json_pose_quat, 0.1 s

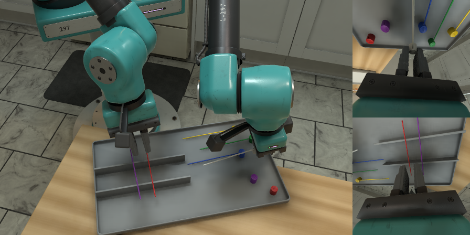R 729 -81 84, 27 8 -96, -10 -99 -11, 14. L 801 160 60, -8 22 -97, -98 18 12, 13. Camera 1149 -158 659, -61 22 -76, 34 94 0
{"right": {"position": [0.729, -0.081, 0.084], "rotation": [0.047, -0.988, 0.059, -0.133], "gripper": 0.014}, "left": {"position": [0.801, 0.160, 0.060], "rotation": [0.040, -0.632, 0.766, 0.111], "gripper": 0.013}}

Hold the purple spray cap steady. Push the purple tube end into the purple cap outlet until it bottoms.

{"right": {"position": [0.728, -0.092, 0.077], "rotation": [0.016, -0.990, 0.054, -0.133]}, "left": {"position": [0.811, 0.165, 0.052], "rotation": [0.095, -0.590, 0.795, 0.102], "gripper": 0.000}}
